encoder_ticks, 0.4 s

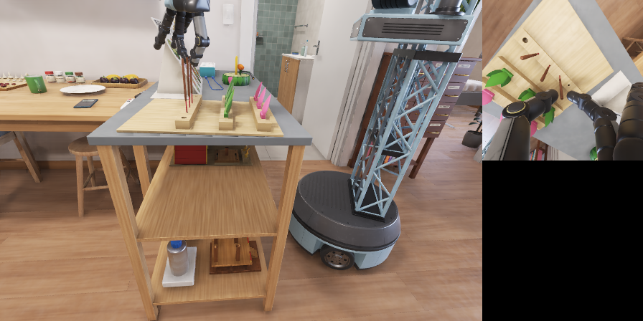R joints -57 52 -17 77 11 51 63, 633 573 1017, 8 -4 -100, 92 -39 9, 15, tips 0 -20 176, 30 122 159, 0 18 178, -30 125 156. Torso joints 625. Base. Camera 262 1193 1072, 27 -83 -48, -94 -33 5
1404,2641,1859,2930,2171,2624,2761,15,0,-20,176,30,122,159,0,18,178,-30,125,156,625,0,0,2048

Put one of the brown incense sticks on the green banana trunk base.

1405,2647,1860,2934,2173,2613,2761,0,0,-12,176,30,124,157,0,10,178,-30,125,157,625,0,0,2048
